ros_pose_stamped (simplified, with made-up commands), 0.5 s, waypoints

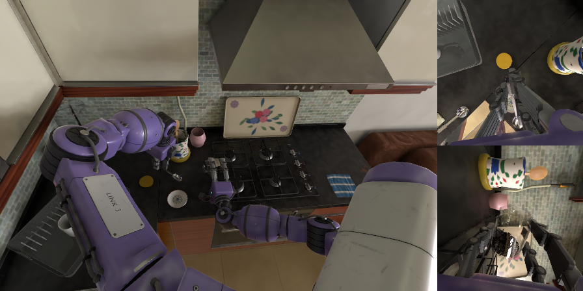R 649 120 112, 99 16 -4, 7 -17 98, 68. L 615 365 166, 3 20 -98, 89 -45 -6, 9. Camera 67 178 931, 66 -7 -75, -2 -100 8
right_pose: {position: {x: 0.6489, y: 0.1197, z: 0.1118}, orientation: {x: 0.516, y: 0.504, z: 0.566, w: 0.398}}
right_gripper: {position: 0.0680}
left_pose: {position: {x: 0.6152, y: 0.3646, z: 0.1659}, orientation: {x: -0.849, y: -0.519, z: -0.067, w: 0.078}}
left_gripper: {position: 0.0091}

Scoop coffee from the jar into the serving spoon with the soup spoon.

right_pose: {position: {x: 0.6487, y: 0.1199, z: 0.1120}, orientation: {x: 0.516, y: 0.505, z: 0.566, w: 0.398}}
right_gripper: {position: 0.0589}
left_pose: {position: {x: 0.5986, y: 0.3606, z: 0.1798}, orientation: {x: -0.744, y: -0.656, z: -0.077, w: 0.105}}
left_gripper: {position: 0.0068}
